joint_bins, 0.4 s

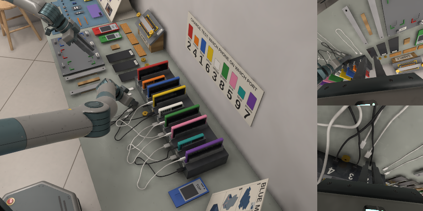R joints 72 -3 -115 67 -137 45 -105, 712 151 17, 52 24 -82, -42 91 0, 13. L joints 83 75 -99 123 -123 52 -136, 587 385 210, 51 -14 -85, 26 97 0, 26. Torso joints 841. Base. Camera 435 -801 1122, 26 60 -75, 92 -40 0

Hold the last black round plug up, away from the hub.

129 129 128 130 129 129 128 0 128 128 128 128 128 128 128 51 128 128 128 128
